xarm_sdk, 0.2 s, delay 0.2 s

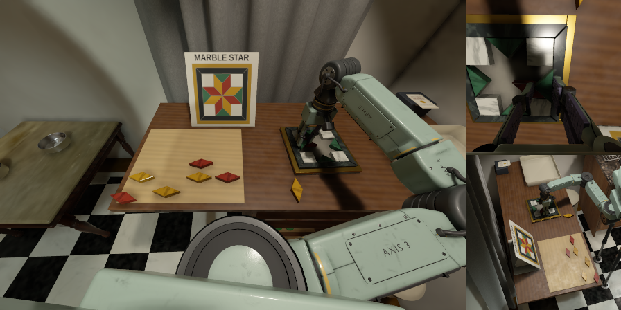R 674 -228 868, 0 0 -100, -14 99 0, 33. Base. Camera 231 7 1303, 61 6 -79, 10 -100 0
arm.set_servo_cartesian([674.4, -227.9, 868.1, -179.8, 0.2, -171.7])
arm.set_gripper_position(237)
base.move(0.0, 0.0, 0.0)

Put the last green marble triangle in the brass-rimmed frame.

arm.set_servo_cartesian([674.5, -227.9, 856.1, -179.8, 0.2, -172.2])
arm.set_gripper_position(0)
base.move(-0.1, 0.0, 0.0)
